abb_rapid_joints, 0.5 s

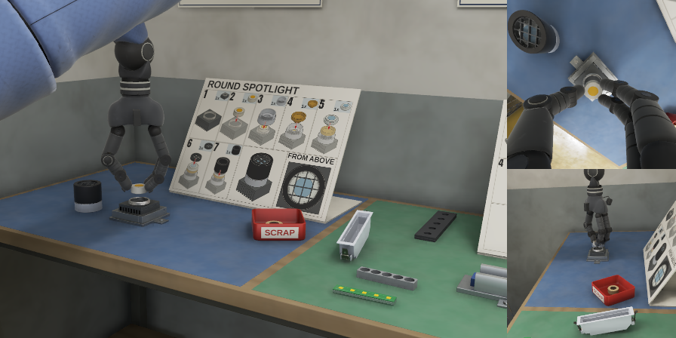R joints 124 30 -121 112 -67 22 -136, 705 -127 81, -1 0 -100, 57 -82 -1, 24, tips 0 -23 176, 15 23 178, -15 23 178. Torso joints 505. Base. Camera -357 -812 402, 90 36 -23, 38 -93 1
MoveAbsJ [123.9,29.7,-120.9,112.4,-67.4,22.4,-135.6], vmax, fine, tool0;
g_MoveTo 23.8;
Set_thumb [0.0,-23.2,176.3];
Set_index [15.2,23.2,178.0];
Set_middle [-15.2,23.1,177.9];
Set_torso [504.5];
Set_base [0.0,0.0,0.0];

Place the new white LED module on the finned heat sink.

MoveAbsJ [123.6,29.8,-121.0,112.8,-66.9,21.0,-135.8], vmax, fine, tool0;
g_MoveTo 9.0;
Set_thumb [0.0,-16.0,173.9];
Set_index [15.2,17.1,176.2];
Set_middle [-15.2,17.9,176.3];
Set_base [-0.2,0.0,0.0];
